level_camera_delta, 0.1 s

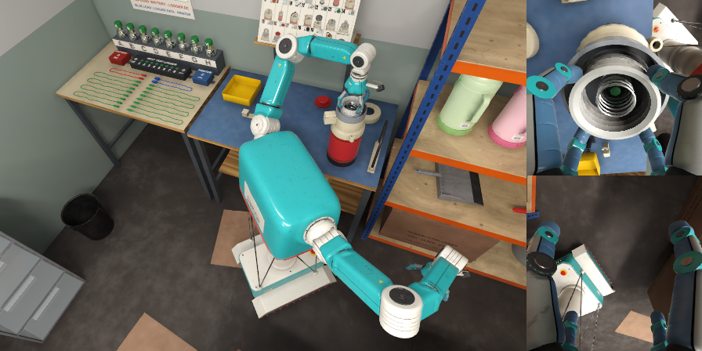R 500 1190 333, 1 100 -2, -76 0 -65, 126, tips 0 -72 124, 72 0 123, 0 73 123, -73 0 123. L 296 923 963, -1 100 -1, 28 0 -96, 83, tips 0 50 123, 49 0 123, 0 -47 123, -48 0 123. Base. Camera 2019, -5 82 56, 100 6 0

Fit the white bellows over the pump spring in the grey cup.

R500500500t500500500i500500500m500500500r500500500 L500504500500500500485t500495500i491499499m500507499r509499499 B500500500
